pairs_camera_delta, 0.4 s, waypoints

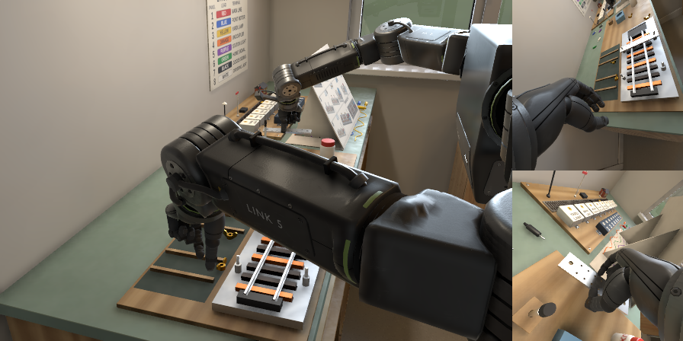R 87 -120 1358, 0 91 41, 19 -40 90, 15, tips 14 20 91, 14 58 91, 6 37 53, -9 34 48, -18 35 44. L -64 112 587, 0 92 40, 31 38 -87, 16, tips 13 -25 105, 20 -53 105, 5 -53 105, -9 -34 55, -18 -33 50. Base. Camera 514, 0 -91 -41

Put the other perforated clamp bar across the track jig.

R: position x=-6 y=-43 z=-96 rotation rx=+0.1 ry=-17.2 rz=-7.4 grip=-15 thumb thumb_x=+0 thumb_y=+5 thumb_z=-2 index index_x=+1 index_y=-6 index_z=-2 middle middle_x=+0 middle_y=+1 middle_z=+0 ring ring_x=+0 ring_y=+0 ring_z=+0 little little_x=+0 little_y=+1 little_z=-1 | L: position x=+0 y=+0 z=+0 rotation rx=+0.1 ry=+0.0 rz=+0.0 thumb thumb_x=+0 thumb_y=+0 thumb_z=+0 index index_x=+0 index_y=+0 index_z=+0 middle middle_x=+0 middle_y=+0 middle_z=+0 ring ring_x=+0 ring_y=+0 ring_z=-1 little little_x=+0 little_y=+0 little_z=+0 | base forward=+0 left=+0 turn_left=+0.0
